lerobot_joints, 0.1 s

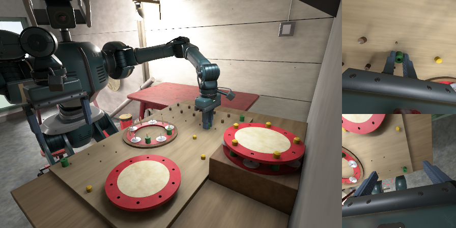R joints 121 52 -105 119 -69 90 -115, 374 -198 164, 0 0 -100, 0 -100 0, 110. L joints 103 40 -115 82 -78 75 -147, 537 253 31, 1 -1 -100, -9 -100 1, 19. Torso joints 270. Base. Camera 869 -348 376, -60 69 -40, 77 64 -5
{"right_j1.pos": 120.8, "right_j2.pos": 52.1, "right_j3.pos": -104.8, "right_j4.pos": 119.2, "right_j5.pos": -69.0, "right_j6.pos": 89.7, "right_j7.pos": -115.3, "right_grip.pos": 100, "left_j1.pos": 102.6, "left_j2.pos": 40.5, "left_j3.pos": -114.8, "left_j4.pos": 81.8, "left_j5.pos": -77.7, "left_j6.pos": 74.8, "left_j7.pos": -147.3, "left_grip.pos": 17, "t1.pos": 270.1, "forward.pos": 0.0, "left.pos": 0.0, "turn_left.pos": 0.0}

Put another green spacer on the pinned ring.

{"right_j1.pos": 120.8, "right_j2.pos": 52.1, "right_j3.pos": -104.8, "right_j4.pos": 119.2, "right_j5.pos": -69.0, "right_j6.pos": 89.7, "right_j7.pos": -115.3, "right_grip.pos": 100, "left_j1.pos": 102.7, "left_j2.pos": 40.5, "left_j3.pos": -114.7, "left_j4.pos": 81.8, "left_j5.pos": -77.6, "left_j6.pos": 75.0, "left_j7.pos": -147.4, "left_grip.pos": 9, "t1.pos": 270.0, "forward.pos": -0.3, "left.pos": -0.1, "turn_left.pos": 0.0}
